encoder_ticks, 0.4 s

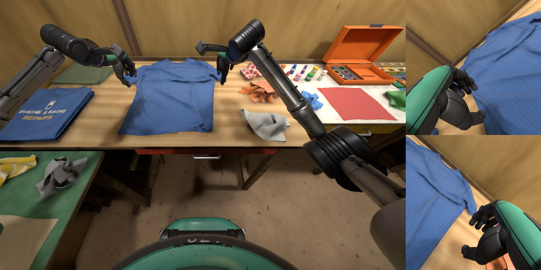R joints 62 20 -42 94 22 -83 37, 639 -73 988, 20 1 -98, 98 9 20, 40, tips 15 19 124, 21 74 125, 4 74 125, -13 75 122, -28 77 109. L joints 59 55 -39 99 50 -65 26, 628 282 985, 20 -2 -98, -97 11 -20, 40, tips 15 -19 124, 21 -74 125, 4 -75 125, -13 -75 121, -27 -77 109. Torso joints 236. Base. Head 0 46. Camera 137 0 1278, 60 0 -80, 0 -100 0
2751,2277,1575,3119,2293,1109,2465,40,15,19,124,21,74,125,4,74,125,-13,75,122,-28,77,109,2715,2669,1606,3172,2618,1308,2341,40,15,-19,124,21,-74,125,4,-75,125,-13,-75,121,-27,-77,109,236,0,0,2048,2048,2568

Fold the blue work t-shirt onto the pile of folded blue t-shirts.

2679,2280,1543,3207,2245,1058,2539,40,15,19,124,21,74,125,4,74,125,-13,75,122,-28,77,110,2610,2793,1612,3279,2628,1354,2419,40,15,-19,124,20,-74,125,4,-74,125,-13,-75,121,-27,-77,109,237,0,0,2048,2048,2567
